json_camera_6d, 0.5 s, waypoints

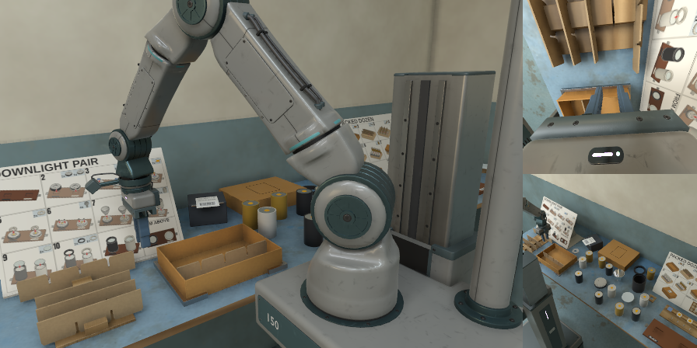R -272 150 839, 4 96 26, -54 -20 81, 26. Base. Camera 469, -3 -96 -27
{"arm": {"position": [-0.272, 0.150, 0.839], "rotation": [-0.838, 0.172, -0.518, -0.544, -0.201, 0.814], "gripper": 0.026}, "base": [0.000, 0.000, 0.000]}

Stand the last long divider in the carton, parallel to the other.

{"arm": {"position": [-0.416, 0.165, 0.823], "rotation": [-0.838, 0.168, -0.519, -0.545, -0.203, 0.814], "gripper": 0.026}, "base": [0.000, 0.000, 0.000]}
